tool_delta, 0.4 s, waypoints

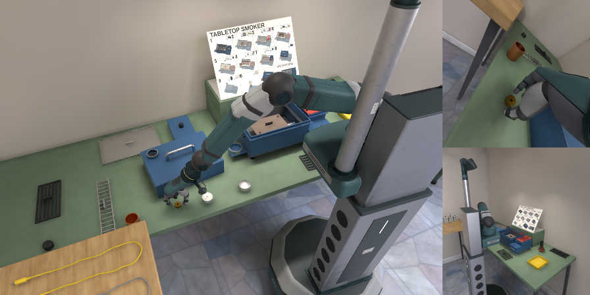R -200 935 673, 0 100 0, -99 0 -10, 25, tips 15 19 125, 15 74 126, 7 44 74. Base. Camera 960, -2 69 72, 100 3 0

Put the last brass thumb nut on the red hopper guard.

R500500509500500500499t500500500i500500500m500500500 B500500500
